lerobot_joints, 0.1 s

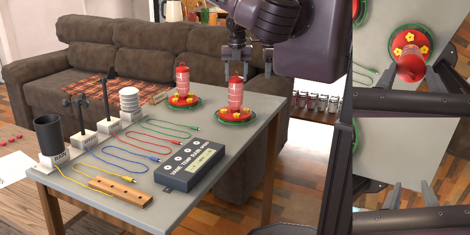R joints 104 75 -115 124 -78 -4 105, 365 -315 122, 0 0 -100, 54 -84 0, 38. L joints 108 2 -106 104 -70 14 135, 362 -65 172, -1 -1 -100, -84 -54 1, 55. Torso joints 711. Base. Camera -325 987 577, 63 -66 -41, -73 -68 -4
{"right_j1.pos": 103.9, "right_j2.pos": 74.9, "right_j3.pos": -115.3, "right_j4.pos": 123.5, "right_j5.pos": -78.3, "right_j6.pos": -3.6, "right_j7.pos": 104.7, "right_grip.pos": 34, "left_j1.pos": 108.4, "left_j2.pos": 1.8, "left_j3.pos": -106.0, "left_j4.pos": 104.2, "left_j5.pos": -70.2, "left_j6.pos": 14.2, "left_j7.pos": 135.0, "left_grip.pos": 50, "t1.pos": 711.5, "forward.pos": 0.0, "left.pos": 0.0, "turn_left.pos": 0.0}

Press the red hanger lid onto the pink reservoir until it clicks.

{"right_j1.pos": 103.9, "right_j2.pos": 74.7, "right_j3.pos": -115.3, "right_j4.pos": 123.3, "right_j5.pos": -78.2, "right_j6.pos": -3.6, "right_j7.pos": 104.6, "right_grip.pos": 34, "left_j1.pos": 107.8, "left_j2.pos": 1.3, "left_j3.pos": -106.5, "left_j4.pos": 104.1, "left_j5.pos": -69.9, "left_j6.pos": 13.1, "left_j7.pos": 135.3, "left_grip.pos": 37, "t1.pos": 711.4, "forward.pos": 0.0, "left.pos": 0.0, "turn_left.pos": 0.0}
